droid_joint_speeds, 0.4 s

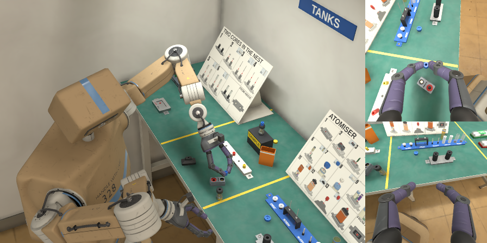R joints 124 11 -107 137 -72 -38 -77, 422 -64 118, 72 33 -62, 42 -91 0, 44, tips 0 -31 146, 0 30 147. L joints 124 56 -115 130 -44 -11 -148, 449 194 104, 52 -44 -73, -64 -76 0, 6, tips 0 12 145, 0 -11 146. Torso joints 366. Base. Camera 540 -932 1227, -17 76 -62, 98 21 -1

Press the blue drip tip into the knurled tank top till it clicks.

[0.00, 0.00, 0.00, 0.00, 0.00, 0.00, 0.00, 0.65, 0.000, 0.000, 0.000, 0.000, 0.000, 0.000, -0.12, -0.22, -0.06, -0.01, 0.22, -0.09, -0.12, 1.00, 0.000, -0.007, -0.004, 0.000, 0.009, -0.006, 0.000, 0.000, 0.000, 0.000]
